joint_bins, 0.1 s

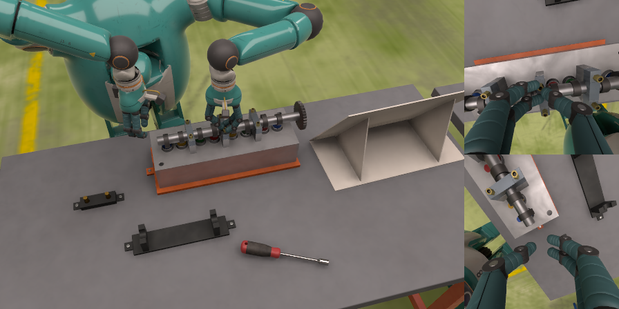R joints 145 48 -114 117 128 -59 110, 348 -45 213, 0 0 -100, 82 -57 0, 16, tips 0 -17 145, 12 17 147, -12 17 147. L joints 86 64 -56 119 -82 98 -36, 389 165 172, -1 -1 -100, -36 -93 2, 0, tips 0 8 145, 12 -11 147, -12 -3 144. Torso joints 471. Base. Camera 1097 -94 991, -58 23 -78, 38 92 -1

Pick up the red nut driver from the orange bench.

128 128 128 128 128 128 128 34 128 128 128 128 128 128 128 128 128 126 127 130 127 128 130 84 0 128 128 128 128 128 128 128 128 128 128 128 128 128
